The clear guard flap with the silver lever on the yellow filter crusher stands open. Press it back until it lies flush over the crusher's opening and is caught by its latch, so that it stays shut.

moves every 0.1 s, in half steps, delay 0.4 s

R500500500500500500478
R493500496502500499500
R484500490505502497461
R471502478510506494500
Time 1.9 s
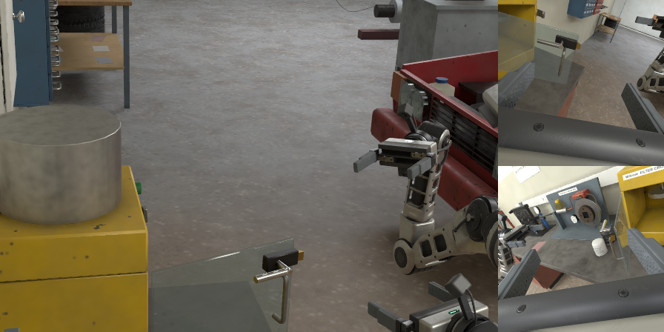C521 R573642624439507421423517561110e607710669 L569658530451511587587495549110e627714462

R459506466517508490478
R450508455522510487500
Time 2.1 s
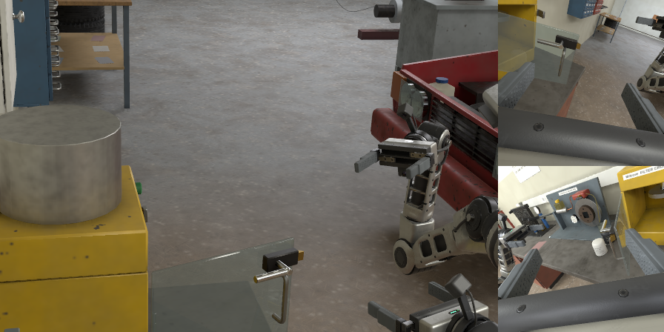C521 R573642623439507421423517561090e607710669 L569658530451511587587495549110e627714462

R442512447523514485478
R441514441523520483500
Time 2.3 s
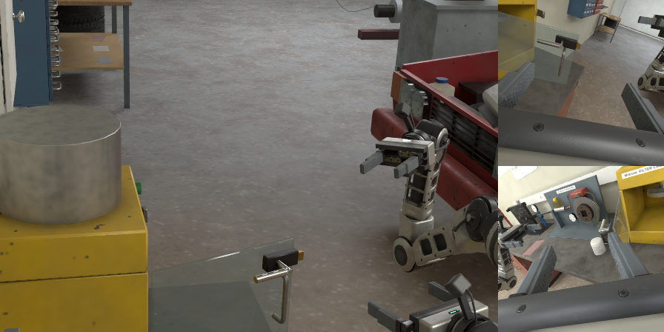C521 R571642622438510422424516562066e607709670 L569658530451511587587495549110e627714462

R444518437524522482478
R451522437523524483500
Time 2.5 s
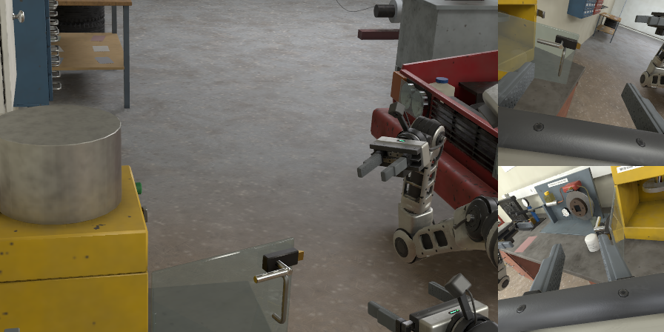C521 R566643618437518425426515566044e608705674 L569658530451511587587495549110e627714462

R456526440521526485500
R461528444516528486500e509306490
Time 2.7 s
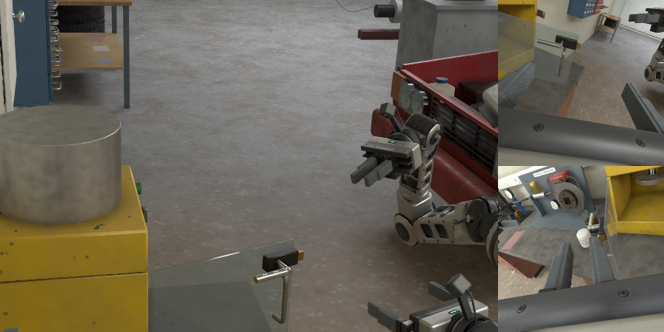C521 R560644612434528431431513571022e608696679 L569658530451511587587495549110e627714462

R467530446514530485500e498308460
R470532449512532487500e485324432
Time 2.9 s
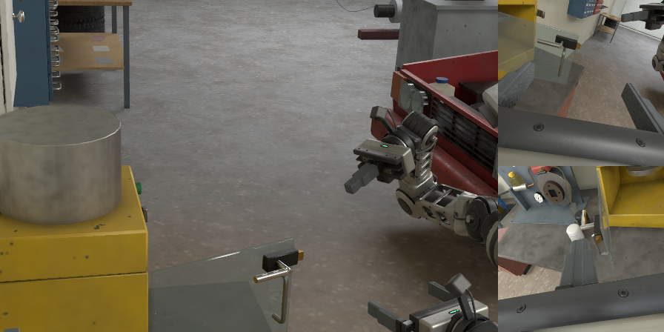C521 R554646605431539439438511578000e609681685 L569658530451511587587495549110e627714462

R473532453509534488500e478350413
R477532461507534489500e467384406
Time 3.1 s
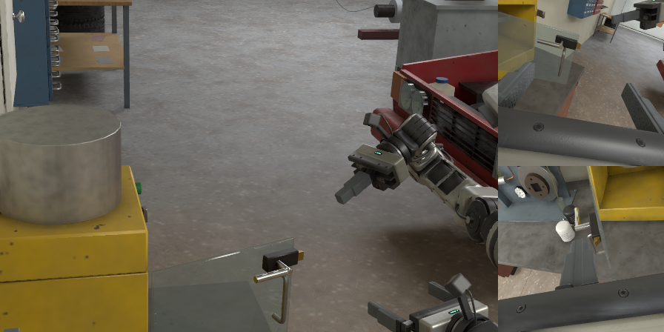C521 R549649599428547450447508584000e610661688 L569658530451511587587495549110e627714462

R478532465506534491500e460410404
R481532472506534493500e457434408
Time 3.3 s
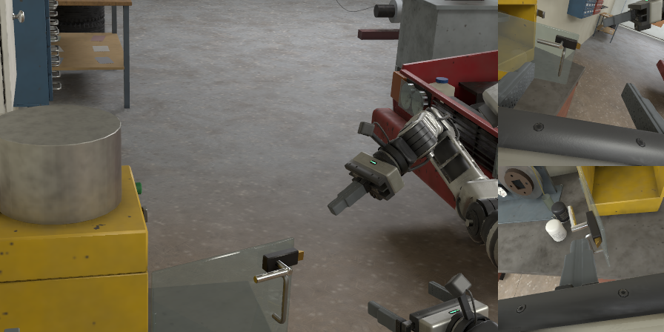C521 R546653593425554461457506590000e610640684 L569658530451511587587495549110e627714462

R481532478504534493500e451458412
R483530485503532495500e451478429
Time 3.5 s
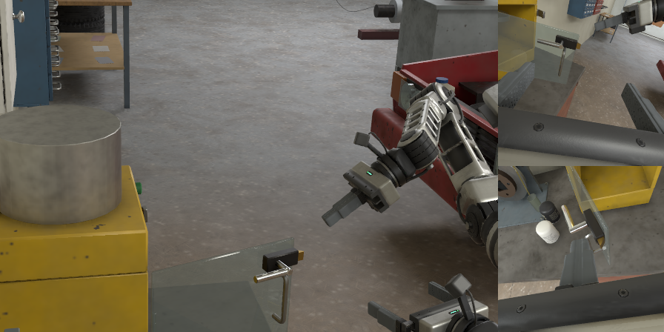C521 R543656589423558473469504595000e608623675 L569658530451511587587495549110e627714462

R486526490502528499500e451494443
R489518495500522500500e463502459
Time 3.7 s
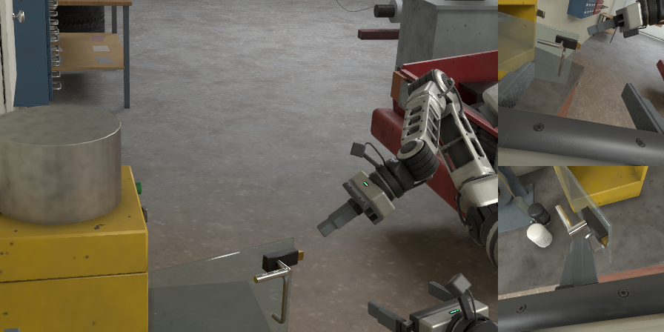C521 R541660585422561484482502598000e603613665 L569658530451511587587495549110e627714462

R492512498501516498500e476502475
R496508501e486504484
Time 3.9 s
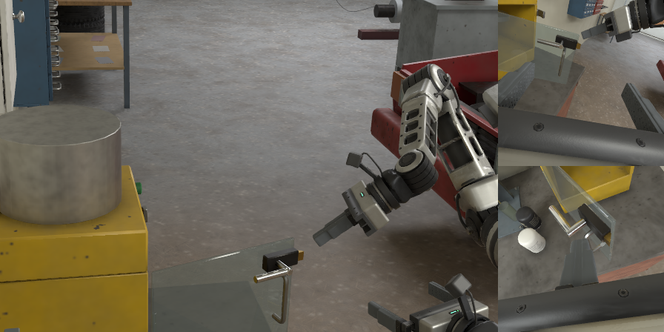C521 R539663583423563495494501600000e598608655 L569658530451511587587495549110e627714462

R498504499500502500500
hold
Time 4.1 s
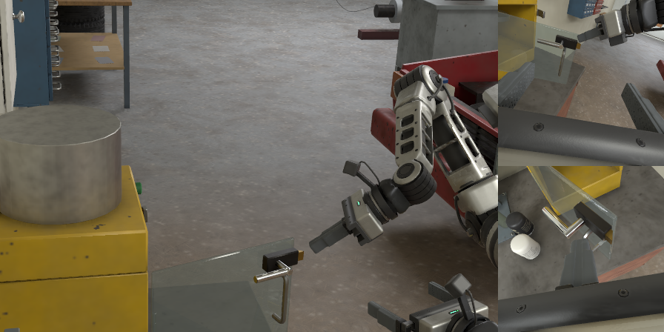C521 R537666582423563503504500600000e593607649 L569658530451511587587495549110e627714462

hold
R496510501e490508499
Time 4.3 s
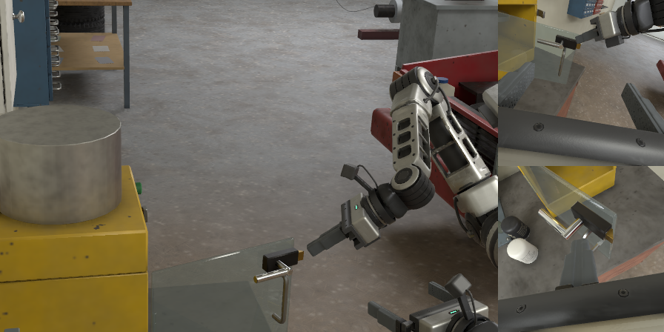C521 R537667582423564507509500600000e590608646 L569658530451511587587495549110e627714462

R489522501e481516501
R480534505e475520500
R474540512e478522504
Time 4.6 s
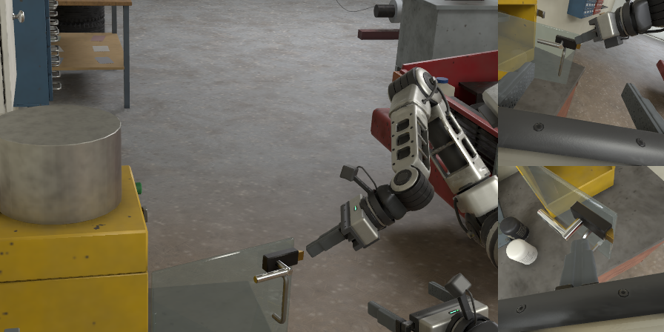C521 R536667582423564507509500600000e589608645 L569658530452511587587495549110e627714462

R473532524
R474518536
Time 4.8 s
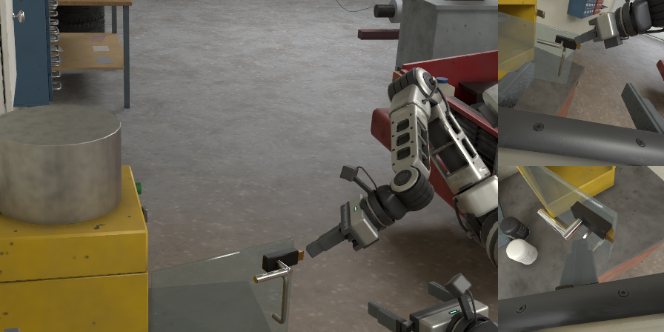C521 R536668582423564507509500600000e589608645 L569658530452511587587495549110e627714462

R470506550500498500500
R463502560501496502500
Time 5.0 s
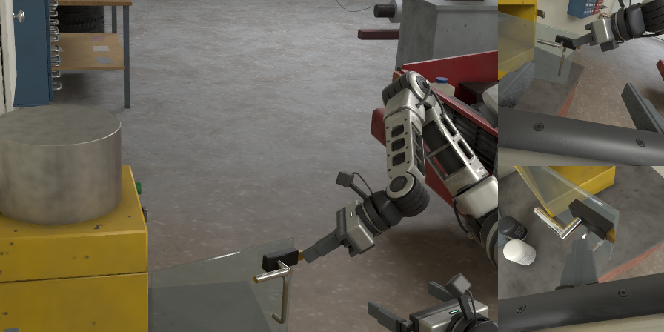C521 R534671582423564507509500600000e586610645 L569658530452511587587495549110e627714462

R453502568501496502500
R445502572499496502500
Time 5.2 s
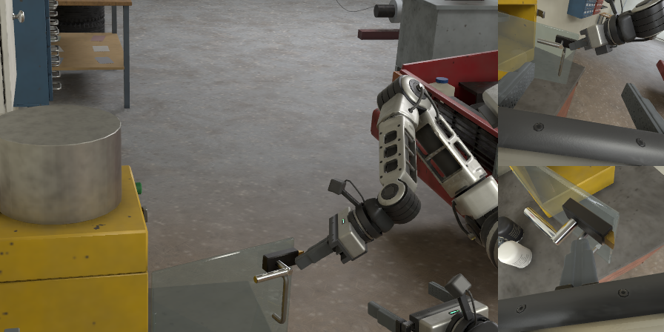C521 R531675585423564507509500600000e585613647 L569658530452511587587495549110e627714462

R437500572499494502500
R430500568501494504500
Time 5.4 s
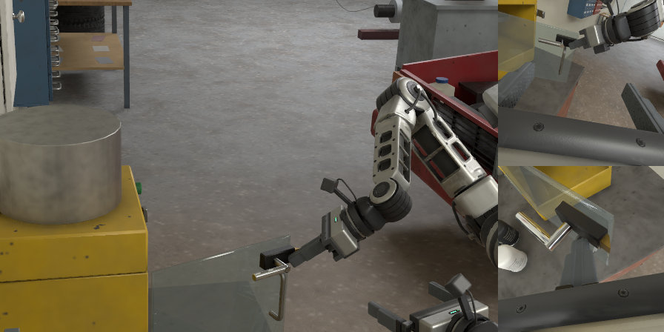C521 R528676590423564507509500600000e586615652 L569658530452511587587495549110e627714462

R423498562501496504500
R421500555501496502500
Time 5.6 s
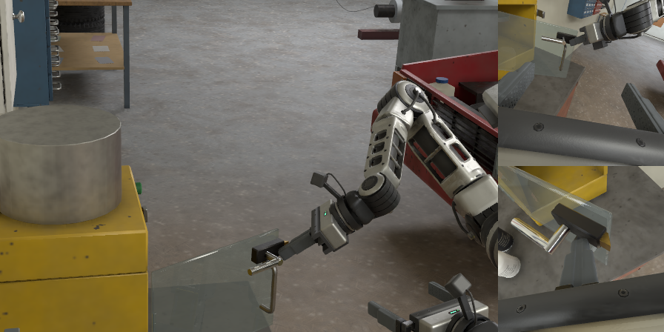C521 R523676597423563506507500600000e588619659 L569658530452511587587495549110e627714462

R416500550499494502500
R412500543499494504500
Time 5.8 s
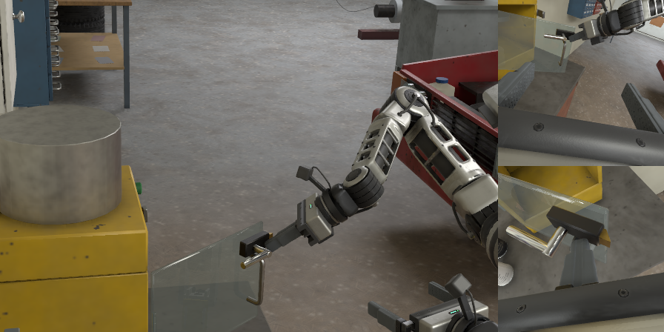C521 R517676605422563504505500600000e590624666 L569658530452511587587495549110e627714462

R410500536499496504500
R410500527501496504500
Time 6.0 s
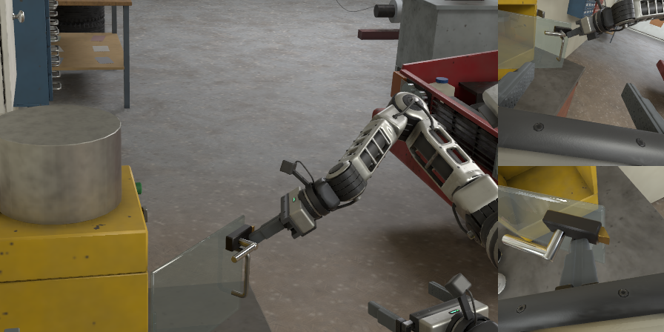C521 R508676612421561502503500600000e591628669 L569658530452511587587495549110e627714462

R412498518501494504500e461506469
R418498511e459510466
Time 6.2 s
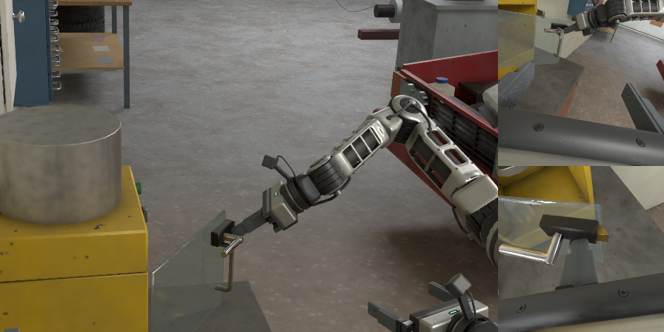C521 R500676617421561501501500600000e590630670 L569658530451511587587495549110e627714462

R428498505499496502500e460510464
R438500500499496502500e464508463
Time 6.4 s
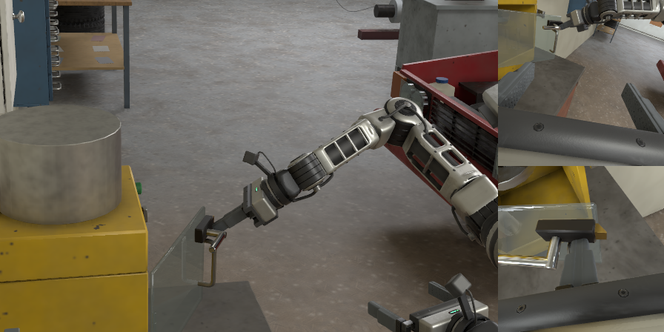C521 R490676621420560499499500600000e588631668 L569658530451511587587495549110e627714462

R449500499
R459498497499498502500
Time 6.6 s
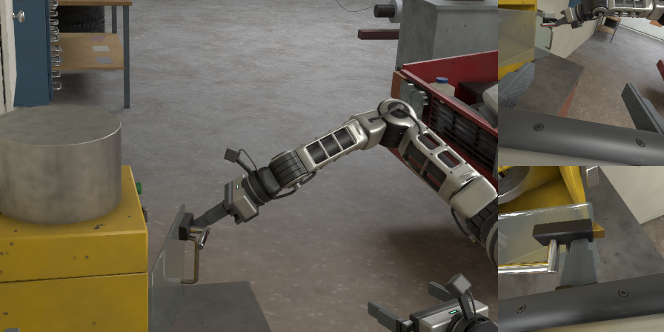C521 R480676624419559498497499600000e584631665 L569658530451511587587495549110e627714462

R468498497499498502500
R476500498
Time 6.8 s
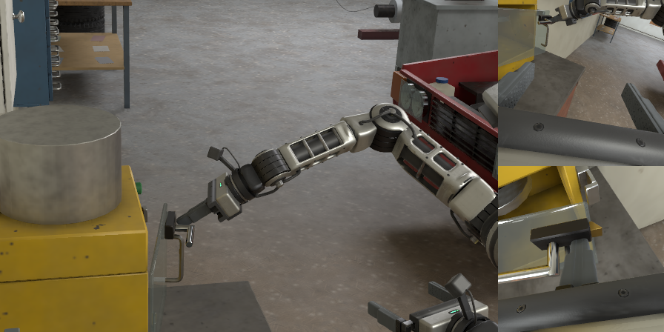C521 R472676625419559497496499600000e579632661 L569658530451511587587495549110e627714462

R478500496499498502500
R474500497
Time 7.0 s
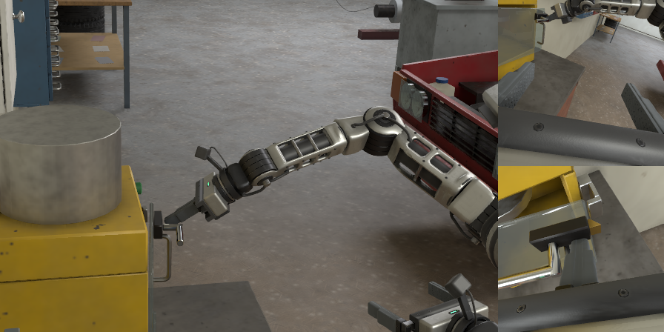C521 R466676625419558496495500600000e576633657 L569658530451511587587495549110e627714462

R468500496
R470500496
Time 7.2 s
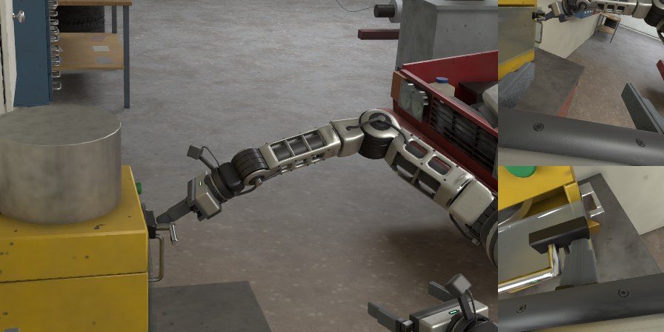C521 R463676625419558495494500600000e574634655 L569658530451511587587495549110e627714462

R480500497
hold
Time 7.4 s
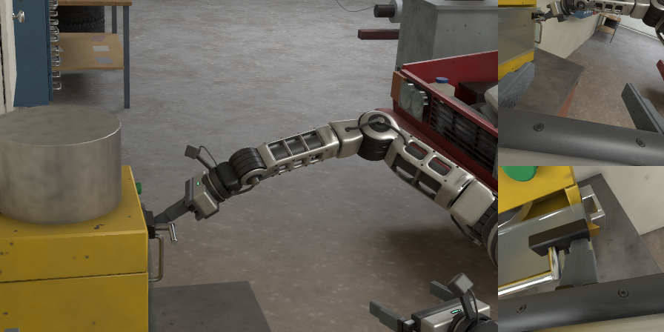C521 R462676625419558495494500600000e573635654 L569658530451511587587496549110e627714462

hold
R500496500
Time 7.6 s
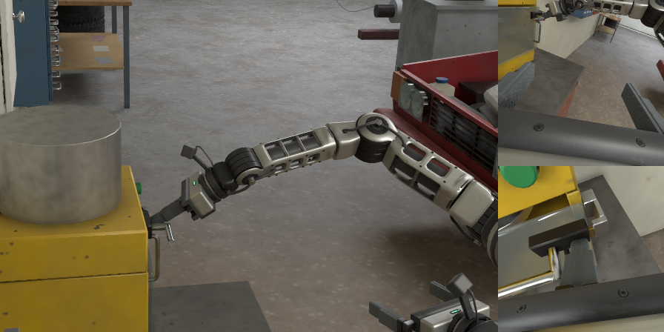C521 R460676625419558495493500600000e571636652 L569658530451511587587495549110e627714462

R512492501
R534480505
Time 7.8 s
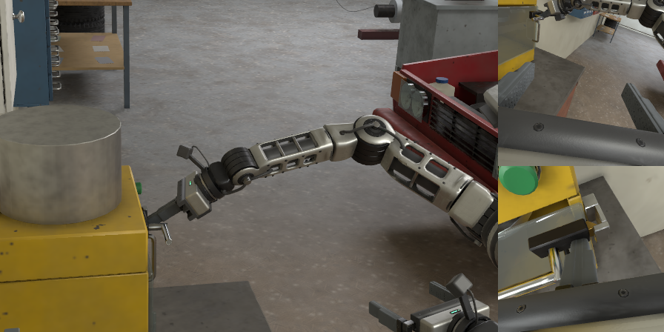C521 R459676625419558495493500600000e570636651 L569658530451511587587496549110e627714462

R556472509500500500540
R570464510500500500540
